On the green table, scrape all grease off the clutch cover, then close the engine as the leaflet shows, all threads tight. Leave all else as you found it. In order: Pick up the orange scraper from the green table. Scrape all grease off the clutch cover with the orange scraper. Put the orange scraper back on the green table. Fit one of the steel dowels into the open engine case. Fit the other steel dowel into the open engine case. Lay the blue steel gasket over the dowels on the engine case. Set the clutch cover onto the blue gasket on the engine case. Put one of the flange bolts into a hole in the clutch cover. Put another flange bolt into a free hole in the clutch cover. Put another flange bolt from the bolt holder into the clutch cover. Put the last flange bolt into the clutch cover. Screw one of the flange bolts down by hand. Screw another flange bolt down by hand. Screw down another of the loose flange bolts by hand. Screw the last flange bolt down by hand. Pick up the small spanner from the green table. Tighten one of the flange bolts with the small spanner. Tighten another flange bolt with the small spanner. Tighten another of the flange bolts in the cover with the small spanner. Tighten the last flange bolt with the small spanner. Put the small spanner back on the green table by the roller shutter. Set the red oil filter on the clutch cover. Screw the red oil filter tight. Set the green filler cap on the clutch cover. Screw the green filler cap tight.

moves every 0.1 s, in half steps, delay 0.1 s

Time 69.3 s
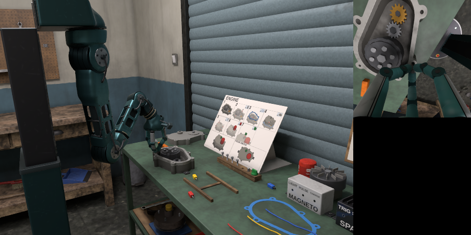C514 R471609552500600500407500464005t500490652i510506652m490505652e430589498

R500512498m508497496
R500514498m508497496
R500512498m508497496
R500508500m508497496
R500504500t500505498m508497496
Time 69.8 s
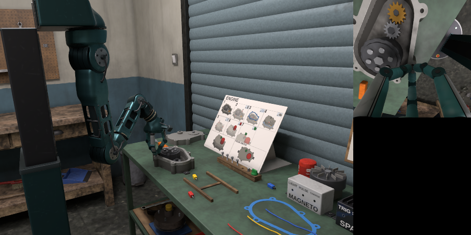C514 R471612552499600500407499464005t500490652i510506652m490505652e429589496

R500504500m508497496
R500506500m508497496
Rm508497496
R500502500m508497496
R500502500m508497496
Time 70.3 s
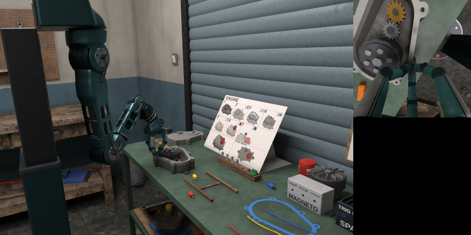C514 R471613552500600500407499464005t500490652i510506652m491505652e429589495

R500504500m508497496
Rm508497496
Rm508497496
Rm508497496
Rm508497496
Rt500504498i494496497m506498497
Rt500501499i498499499m502499499
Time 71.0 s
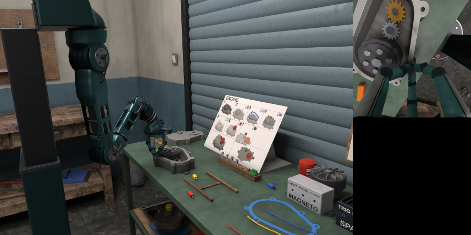C514 R471613552500600500407500464005t500490652i510506652m490505652e429589495

Rt500499500i501500500m499500500
Rt500499500i501501500m499501500
Rt500498500i501501500m498501500
Rt500497500i502501500m498501500
Rt500494500i505503500m496503500
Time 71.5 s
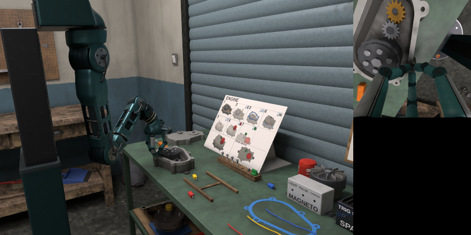C514 R471613552500600500407500464009t500488652i512507652m489507652e429589495

Rt500494500i504502500
Rm497502500
Rm498501500
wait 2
R500498500
R500482500
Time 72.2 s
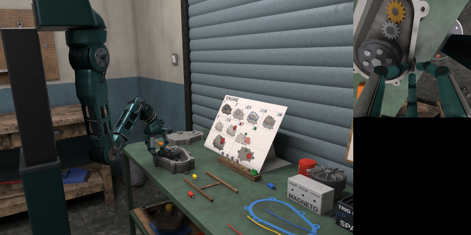C514 R471613552500600500407500464020t500481652i516509652m484509652e429589495

R504466500500502500500
R524460497500512500500
R546464494502522500500
R568472489502530500500
R581484482500534500500
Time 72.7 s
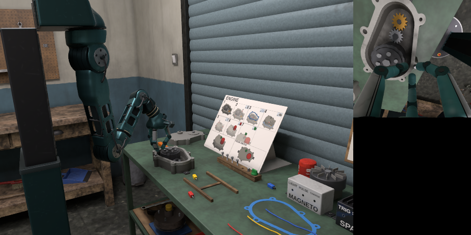C514 R476606551500600501404500472021t500481652i516509652m484509652e433588501

R591490478498536498500
R595494473498536498500
R597496471498534498500
R597498469498530496500
R597498467498528494500
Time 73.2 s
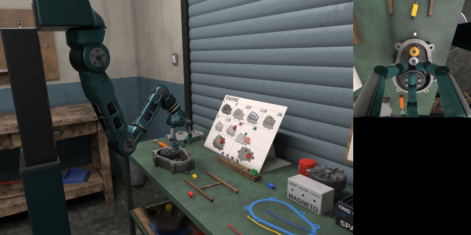C514 R500603545500600500400500504021t500481652i516509652m484509652e445585509

R596498465498528494500
R596498463498526496500
R594500463500524496500
R594500463500522494500
R594500461500520494500
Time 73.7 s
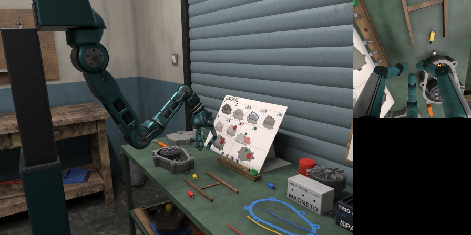C514 R526603535502600499404503529021t500481652i516509652m484509652e460580511

R594500459500518494500
R594502457500518494500
R592506457500516496500
R592510459502516498500
R584520462502514500500
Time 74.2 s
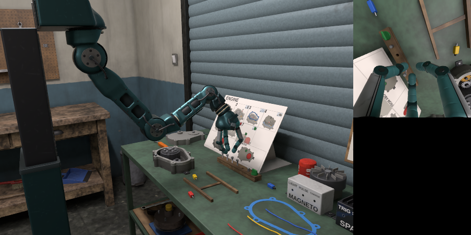C514 R552603523505600498411506545021t500481652i516509652m484509652e476571510

R573530468502512504500
R545536482502508506500
R522534493502504504500
R506522500502500502500
R500506502
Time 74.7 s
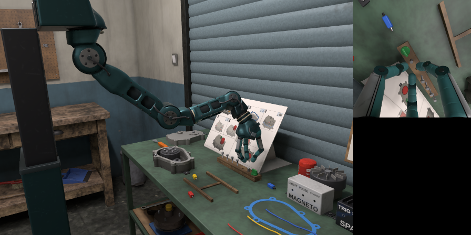C514 R568611516500600499416501554021t500481652i516509652m484509652e489560508

hold
hold
hold
hold
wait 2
R500500502
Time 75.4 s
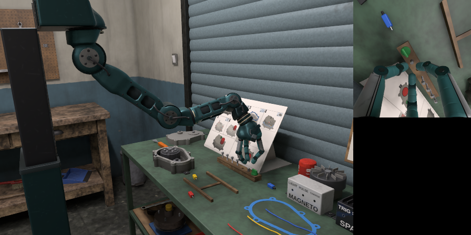C514 R568612516500600500415500553021t500481652i516509652m484509652e489560508

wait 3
R500510494500502500500
R499524488500504500500
R497534488
R500534492
R500526496
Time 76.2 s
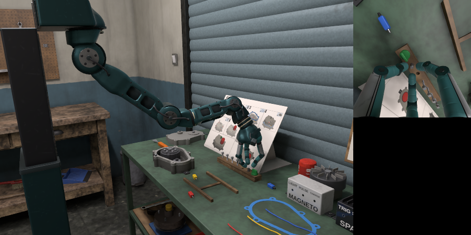C514 R567616515500600500416500555021t500481652i516509652m484509652e489561508

R500518498
R500510500
R498508502t500498501
hold
Rt500497502
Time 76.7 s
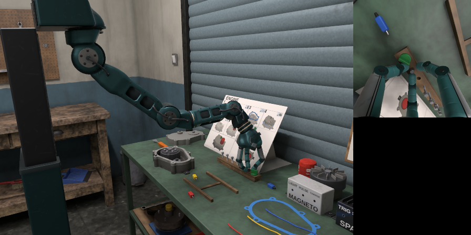C514 R568619514501600500416501555020t500483651i516509652m484509652e489561507

hold
Rt500499501i498499500m502499500
Rt500503501i497498500m504498500
hold
Rt500503501i496498500m504498500
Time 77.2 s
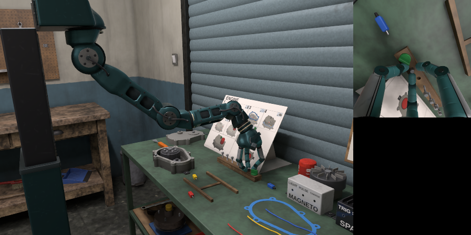C514 R568619514501600499416501555016t500484652i514508652m486508653e489561507

Rt500504500i496498500m500500499
Rt500505500i496498500m500500499
Rt500505500i496498500
Rt500505500i496498500
Rt500505500i496498500
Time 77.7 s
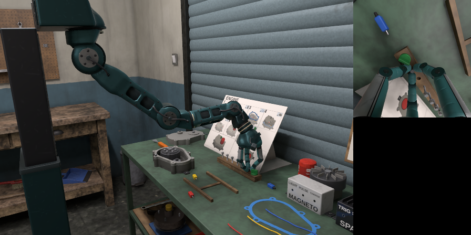C514 R567620514501600500416501555009t500489653i510506652m486508652e488561507

Rt500500499i496498500
Rt500502498i497498498m504498498
Rt500505496i493496495m508495496
Rt500507497i493496495m509495496
hold
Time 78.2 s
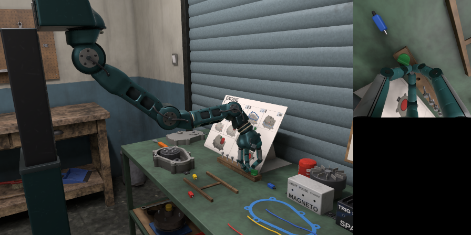C514 R567620514500600500416500555005t500491652i507504652m486508652e489561507

R500496500t500505498m509495496
R500480500
R498460502
R487436515498496498500
R469422532496492496500
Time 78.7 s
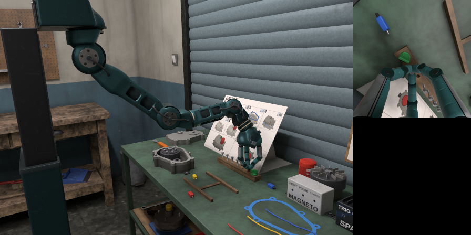C514 R567616514501600500416500555004t500492652i507504652m486508652e488561507

R448430551496486498500
R433446563498480502500
R421466568500478504500
R415482570500476506500
R413492570500472506500
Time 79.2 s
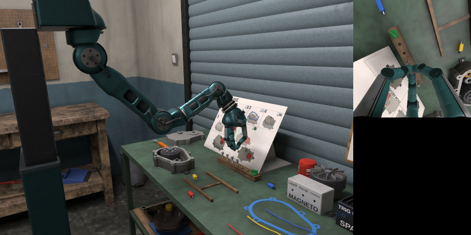C514 R553600528502600498410503543004t500492652i507504652m486508652e480568513

R411498568500470506500i494498497
R407504567502470506500i494498497
R407508565502468506500i494498496m509494495
R409510563502464504500i493498496m509494495
R409514559502464502500i493498496m509494495
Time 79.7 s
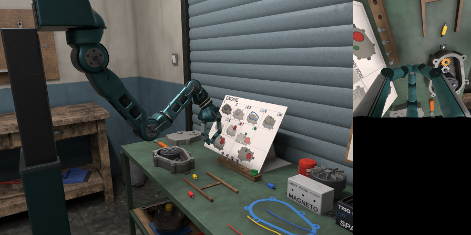C514 R529599546499600499401499516004t500492652i507504652m486508652e466575518

R414522550502464500500i493498497m508494496
R424528540502466500500i493498497
R451534524502476500500i493498497m508494495
R479536511500488500500t499504498i493498497m509494495
R494524502t499504498i493498497m509494495
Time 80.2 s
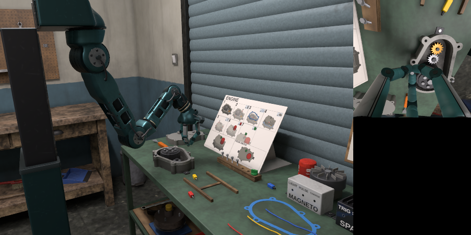C514 R508607559499600500401500485004t500492652i507504652m486508652e451582515

R500508500502500502500t499504498i493498496m508494495
Rt499504498i493498496m508494495
Rt499504498i493498496m508494495
Rt499504498i494499497m508494496
R500500500t499504498i494499497m508494496
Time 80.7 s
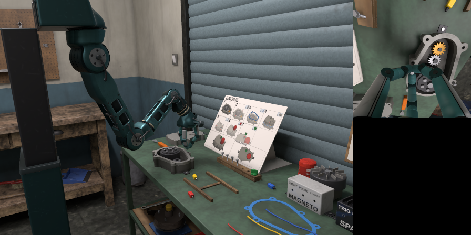C514 R508609559499600501401499484004t500492652i507504652m486508652e450583515

Rt499504498i494499497m509494496
Rt499504498i494499497m509494495
Rt499504498i494499497m509494495
R504506494t499504498i494499497m509494495
R505510488t499504498i493499497m508494495
